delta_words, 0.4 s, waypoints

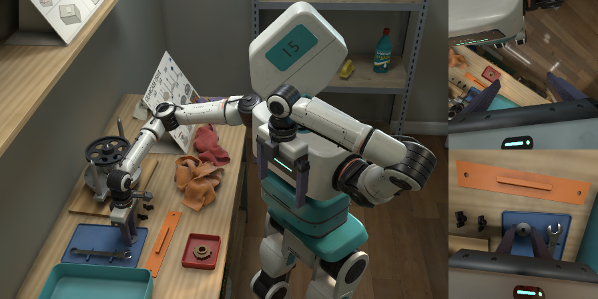R -376 1314 1240, 0 100 0, -22 0 -98, 39. L 107 883 990, 0 100 0, 60 0 -80, 128. Base. Camera 1330, -3 61 80, 100 4 0

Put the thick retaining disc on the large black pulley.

R left 28 up 109 away 80 tipaway 0 close 10 L right 0 B500500500
